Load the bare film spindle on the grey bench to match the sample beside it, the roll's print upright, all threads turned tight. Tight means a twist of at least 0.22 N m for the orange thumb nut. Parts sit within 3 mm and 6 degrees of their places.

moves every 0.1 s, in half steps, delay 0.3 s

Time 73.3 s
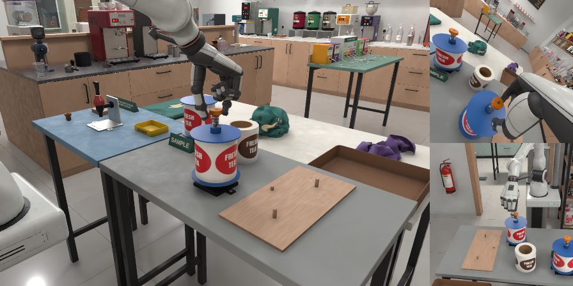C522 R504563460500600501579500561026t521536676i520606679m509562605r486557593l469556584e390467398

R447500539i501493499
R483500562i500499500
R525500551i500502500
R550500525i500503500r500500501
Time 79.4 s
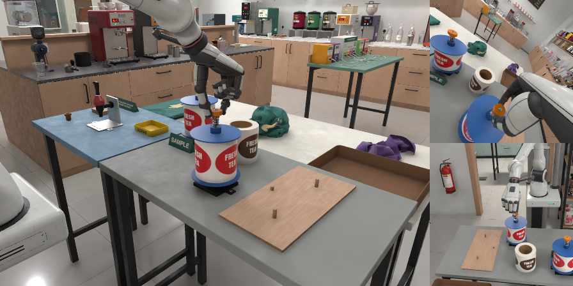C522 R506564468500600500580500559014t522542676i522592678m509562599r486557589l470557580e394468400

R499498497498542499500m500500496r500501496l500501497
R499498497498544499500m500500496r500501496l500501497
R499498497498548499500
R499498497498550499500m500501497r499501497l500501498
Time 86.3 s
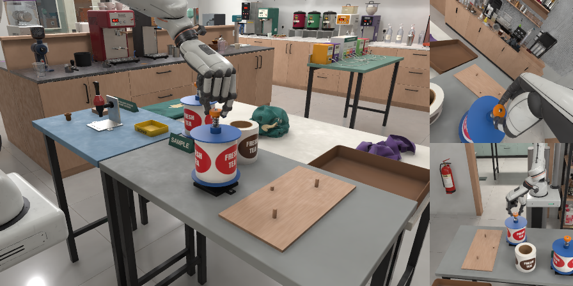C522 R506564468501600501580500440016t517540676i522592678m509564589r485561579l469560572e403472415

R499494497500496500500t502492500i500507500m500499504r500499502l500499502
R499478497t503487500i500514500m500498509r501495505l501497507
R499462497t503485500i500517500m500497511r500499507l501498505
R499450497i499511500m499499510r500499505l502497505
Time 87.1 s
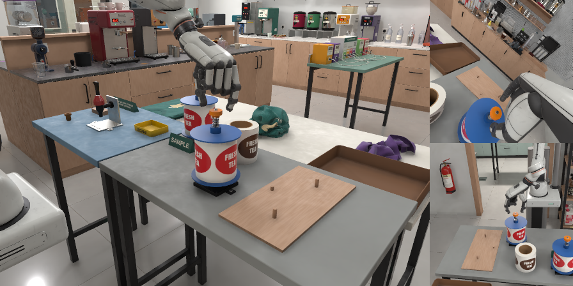C522 R506555468501600501582499443043t520522676i521611678m509561602r486558587l470556579e401471412

R457450474r500499502l500501502
R464464477r500499502
R476478484r500499502
R489490491
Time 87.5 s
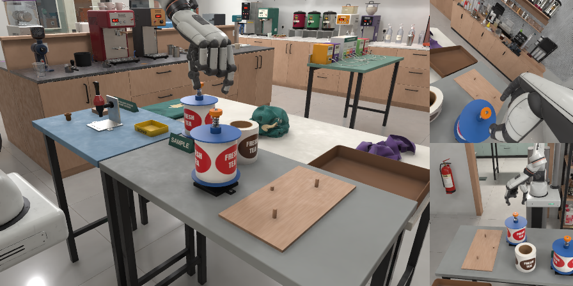C522 R500542464502600501582499443044t521521676i522612678m509562605r486558591l470555583e393468406

hold
hold
hold
hold
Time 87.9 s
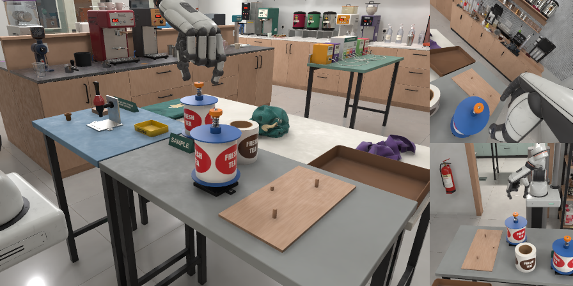C522 R495538462502600501582499443044t521521676i522612678m509562605r486557594l469555584e391468403

hold
hold
hold
hold
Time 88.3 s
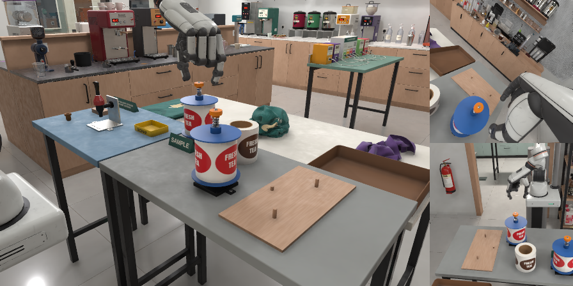C522 R496539462501600501582500443044t521521676i522612678m509562605r486557594l470555584e391468404

hold
hold
hold
hold
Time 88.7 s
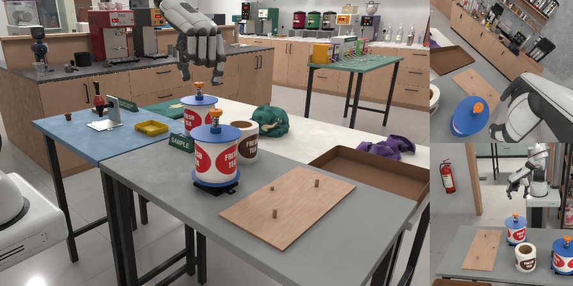C522 R496539462501600501582500443044t521521676i522612678m509562605r486557594l470555584e391468404

hold
hold
hold
hold
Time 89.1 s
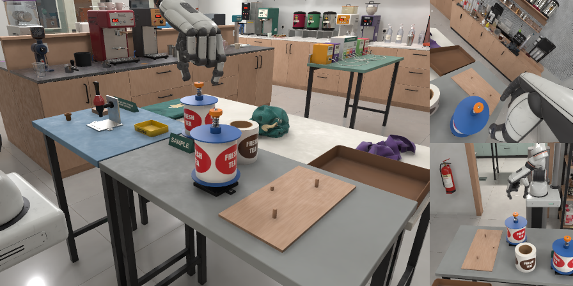C522 R496539462501600501582500443044t521521676i522612678m509562605r486557594l470555584e391468404

done
